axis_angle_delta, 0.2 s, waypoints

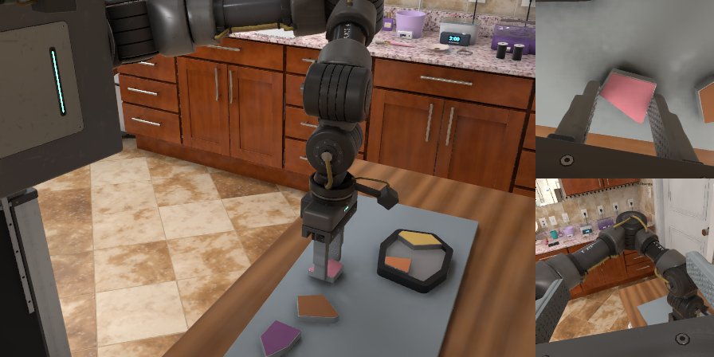R 321 84 494, 8 99 -7, 100 -7 7, 110. L 467 303 32, 0 0 -100, 20 -98 0, 47. Camera 872 -333 570, -57 68 -46, 77 64 0

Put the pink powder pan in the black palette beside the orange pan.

right position: 0.0 0.0 0.0
left position: 1.2 0.8 2.8; rotation: 0.00 0.00 1.00 9.5; gripper: 4.3
